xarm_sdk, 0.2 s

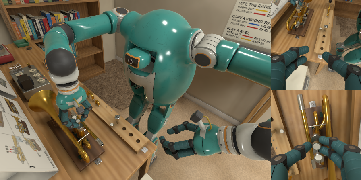R 483 35 970, 0 -1 -100, 100 -10 0, 13, tips 0 -16 145, 12 14 146, -12 14 146. L 333 313 1017, 12 -76 -64, -99 -17 1, 28, tips 0 21 146, 12 -21 147, -12 -26 147. Base. Camera 599 397 1397, -58 -51 -63, -69 72 6
right.set_servo_cartesian([482.5, 34.8, 970.2, 179.8, 0.4, 84.3])
right.set_gripper_position(88)
right.move_thumb(0.0, -16.3, 144.7)
right.move_index(11.5, 13.9, 145.9)
right.move_middle(-11.5, 13.7, 146.3)
left.set_servo_cartesian([333.1, 313.1, 1017.0, 179.0, -50.3, -79.6])
left.set_gripper_position(187)
left.move_thumb(0.0, 21.2, 145.6)
left.move_index(11.5, -21.2, 146.6)
left.move_middle(-11.5, -26.0, 146.9)
base.move(0.0, 0.0, 0.0)

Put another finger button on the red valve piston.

right.set_servo_cartesian([482.6, 34.8, 970.4, 179.8, 0.4, 84.4])
right.set_gripper_position(126)
right.move_thumb(0.0, -18.5, 144.7)
right.move_index(11.5, 17.9, 145.9)
right.move_middle(-11.5, 17.7, 146.3)
left.set_servo_cartesian([333.2, 313.3, 1017.1, 179.1, -50.3, -79.7])
left.move_thumb(0.0, 21.1, 145.5)
left.move_index(11.5, -21.5, 146.6)
left.move_middle(-11.5, -26.2, 146.9)
base.move(-0.1, 0.0, 0.0)
